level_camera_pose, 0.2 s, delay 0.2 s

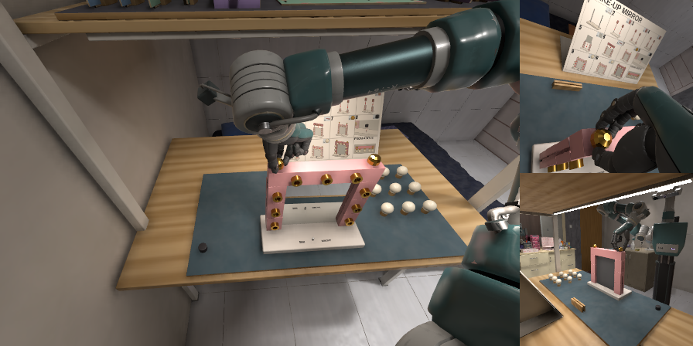R 40 305 336, 0 100 0, 50 0 87, 17, tips 15 31 124, 24 64 125, 6 62 124, -10 40 61, -21 40 56. Base. Head -17 45. Camera 592, 0 71 71, 100 0 0
R510576334500600500550500587017t500500500i500500500m500500500r500500500l500500500 B500500500 E500500

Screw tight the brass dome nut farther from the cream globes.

R510576335500600499598500519002t503525490i497485495m500490496r500500497l500501498
